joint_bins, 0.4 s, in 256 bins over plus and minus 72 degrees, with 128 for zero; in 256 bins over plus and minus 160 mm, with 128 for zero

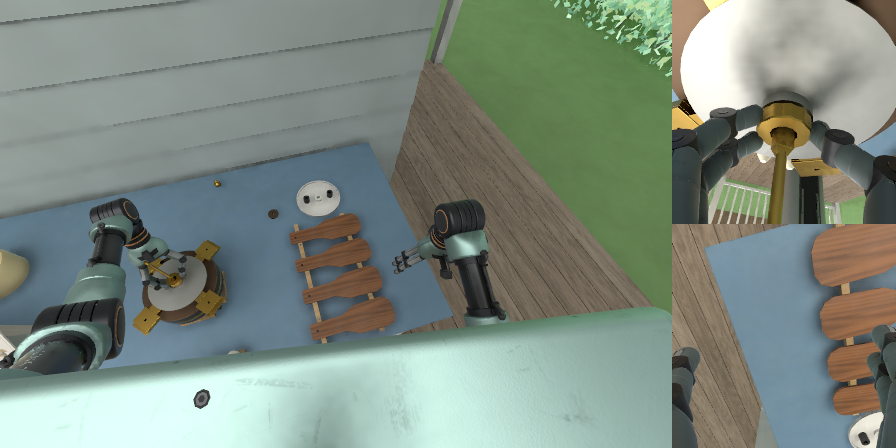R joints -9 10 119 10 -109 -85, 358 -271 246, 0 0 -100, 0 100 0, 126, tips 0 -75 146, 12 74 147, -12 74 147. L joints 25 26 50 27 -102 105, 419 444 167, -38 -16 -91, 53 -85 -7, 32, tips 0 26 144, 12 -23 145, -12 -24 146. Torso joints 932. Base. Camera 121 -7 917, 50 -5 -87, -10 -99 0

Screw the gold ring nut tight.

128 128 128 128 128 128 255 128 128 128 128 128 128 128 128 128 118 116 151 90 126 57 36 128 130 129 128 126 129 128 126 128 128 128 128 128
